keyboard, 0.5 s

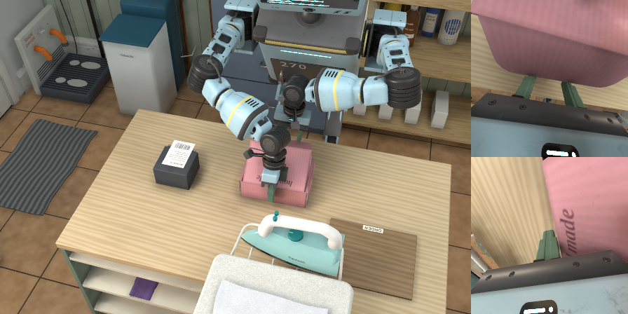R 59 1313 1055, -7 97 -24, 25 25 94, 0. L 127 1258 1250, -8 100 -5, -97 -7 25, 50. Base. Camera 1363, -3 73 68, 100 4 0

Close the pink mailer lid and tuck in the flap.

R> r2 L> a8 f12 s27 k6 q1 j2
